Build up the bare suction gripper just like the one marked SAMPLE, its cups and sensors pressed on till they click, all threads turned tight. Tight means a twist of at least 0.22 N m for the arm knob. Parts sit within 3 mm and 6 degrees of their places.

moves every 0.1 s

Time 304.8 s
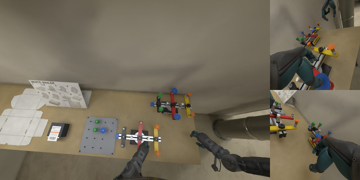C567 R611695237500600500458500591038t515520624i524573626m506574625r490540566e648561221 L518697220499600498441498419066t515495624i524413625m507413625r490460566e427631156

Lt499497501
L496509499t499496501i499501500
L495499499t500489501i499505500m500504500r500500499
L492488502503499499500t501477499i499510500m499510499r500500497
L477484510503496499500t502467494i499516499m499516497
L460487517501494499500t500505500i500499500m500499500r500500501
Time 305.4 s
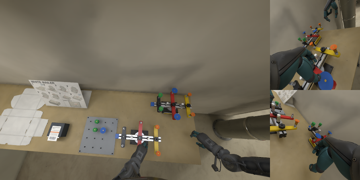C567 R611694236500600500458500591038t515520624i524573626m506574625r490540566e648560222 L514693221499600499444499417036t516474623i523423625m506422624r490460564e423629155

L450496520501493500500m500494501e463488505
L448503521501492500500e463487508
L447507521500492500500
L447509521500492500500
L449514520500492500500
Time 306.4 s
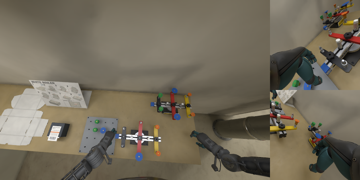C567 R611695236500600500458500591038t515520624i524573626m506574625r490540566e648561221 L461707242500600500468500405057t515489624i523417625m506417625r490460566e394617163

L453528518500493500500e490499512
L454528518500493500500e492501512
L455527518500493501500e495503511
L458526516500494501500
L470523512500496500500
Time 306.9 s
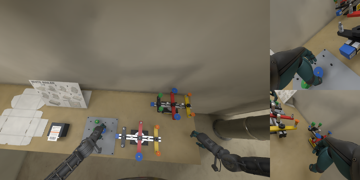C567 R611694237500600500458500591038t515520624i524573626m506574625r490540566e648561222 L437722252500600500479500402057t515489624i523417625m506417625r490460566e391618169

L483519506500497500500
L494512502
hold
hold
hold
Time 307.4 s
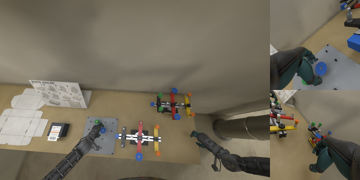C567 R611694237500600500458500591038t515520624i524573626m506574625r490540566e648561222 L432727254500600500482500402057t515489624i523417625m506417625r490460566e392620171

hold
L505506501501500500500
L509512502
L509516502
L503516501
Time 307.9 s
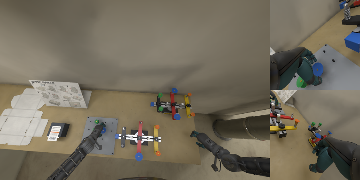C567 R611694237500600500458500591038t515520624i524573626m506574625r490540566e648561222 L435732255500600500482500402057t515489624i523417625m506417625r490460566e396624171

L500514500
L500510500
hold
hold
hold
Lt500494500i500505500m500505500
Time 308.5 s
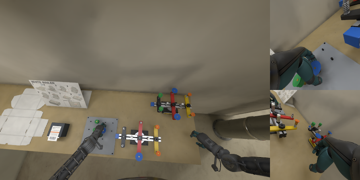C567 R611694237500600500458500591038t515520624i524573626m506574625r490540566e648561222 L435735255500600501482500402057t515489624i523417625m506417625r490460566e399626171

hold
Lt500494500i500505500m500505500
Lt500496500i500505500m500505500
Lt500496500i500505500m500505500
Lt500496500i500505500m500505500
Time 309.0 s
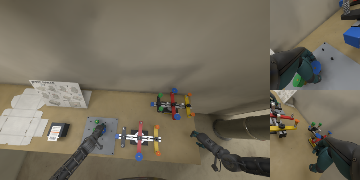C567 R611694237500600500458500591038t515520624i524573626m506574625r490540566e648561222 L435735254500600500482500402042t515482625i523425625m506424625r490460566e399626171

Lt500496500i500505500m500505500
Lt500496500i500505500m500505500
Lt500501500i501500500m500505500
Li500499500m500505500
Lm500505500
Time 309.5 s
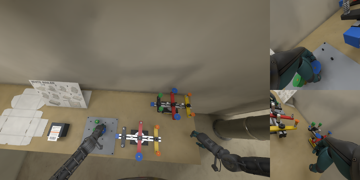C567 R611694237500600500458500591038t515520624i524573626m506574625r490540566e648561222 L435735254500600500482500402036t515481625i524427626m506432625r490460566e399626171

Lm500505500
Lm500505500
Lm500505500
Lt500497500i500501500m501500500
Lt500492499i500503499m500501499r500500498
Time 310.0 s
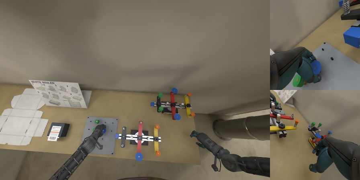C567 R611694237500600500458500591038t515520624i524573626m506574625r490540566e648561222 L435735254500600500482500402035t515482625i523427626m506437626r490460566e399626171

L500495500t500493499m500500499r500500497
L500485500i500503500m500503499
L506477501500501500500r500500497
L517474503500503500500r500499498
L528472505500505500500
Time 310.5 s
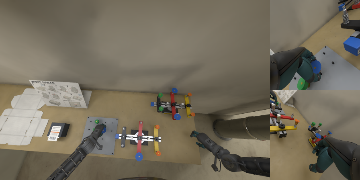C567 R611694237500600500458500591038t515520624i524573626m506574625r490540566e648561222 L438727255500600501480500402031t515479624i524429626m506437625r490460562e395623171

L535469506501505499500
L538466507501506499500e495499507
L540466506500506500500e496502510
L539466507500506500500e499505511
L540466506500506500500t500495499r500500499e504507510
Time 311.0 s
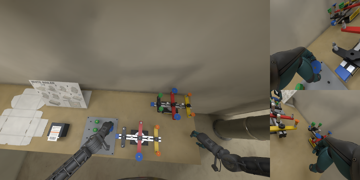C567 R611694237500600500458500591038t515520624i524573626m506574625r490540566e648561222 L456711258500600501471501404031t515479624i524429626m506437625r490459562e393623174

L540466507501506500500m500503499e507510511
L540466507501506499500r500499498e510512512
L542470507500506499500i500503499
L545477508500507499500
L548486509501508500500t501495500
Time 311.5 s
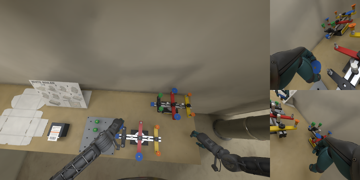C567 R611694237500600500458500591038t515520624i524573626m506574625r490540566e648561222 L477694261501600502461502408030t515479624i524429625m506437625r490458560e400631180

L550495508501508500500
L552501508500508499500
L552502509500508499500
L549502509500507499500
L546502508501507499500
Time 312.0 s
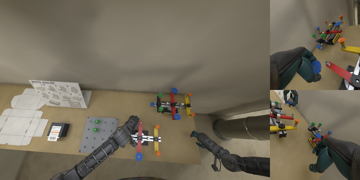C567 R611694237500600500458500591038t515520624i524573626m506574625r490540566e648561222 L507693266502600503447504415031t516479624i524430625m507437625r490458559e419642190

L536504506501505499500
L522508504500503500500
L509509501
L502505500
hold
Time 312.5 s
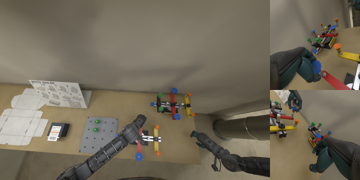C567 R611694237500600500458500591038t515520624i524573626m506574625r490540566e648561222 L517696268502600503442504418031t516479624i524430625m507437625r490458559e428645195

L500500500
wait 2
L500502501498500500500
L500503502497500500500
L501504502496500501500
L501505501
